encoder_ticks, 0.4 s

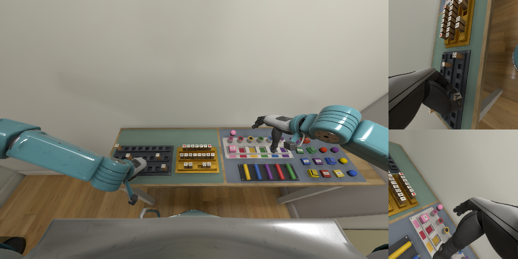R joints 27 71 -34 134 48 -66 39, 399 -272 202, 0 0 -100, 96 30 0, 96, tips 15 -12 123, 21 106 124, 4 106 125. L joints 89 47 -136 139 24 -79 76, 288 251 84, -10 48 -87, -86 40 32, 4, tips 16 -32 124, 17 -57 125, 6 -45 62. Torso joints 396. Base. Head 0 53. Camera 115 0 625, 61 0 -80, 0 -100 0
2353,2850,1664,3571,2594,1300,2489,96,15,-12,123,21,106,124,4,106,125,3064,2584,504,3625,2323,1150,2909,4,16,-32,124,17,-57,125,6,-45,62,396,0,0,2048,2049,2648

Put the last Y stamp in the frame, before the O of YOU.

2353,2850,1663,3571,2594,1299,2489,96,15,-12,123,21,106,124,4,106,125,3080,2761,612,3592,2513,1386,2557,0,18,-48,119,19,-42,119,6,-45,62,396,0,0,2048,2048,2648
